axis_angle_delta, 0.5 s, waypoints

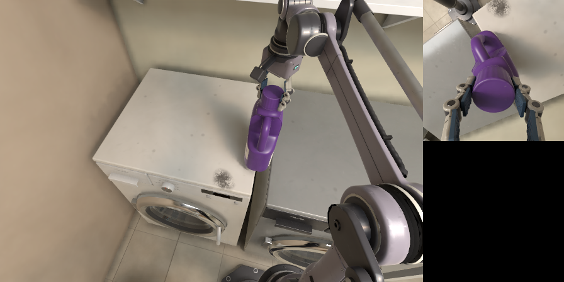R 399 -211 285, 0 -1 -100, 97 23 0, 56. Camera 85 149 729, 51 -28 -82, -51 -86 -3

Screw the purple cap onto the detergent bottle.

position: 0.0 0.1 -1.6; rotation: -0.65 0.76 0.09 9.6; gripper: 4.6
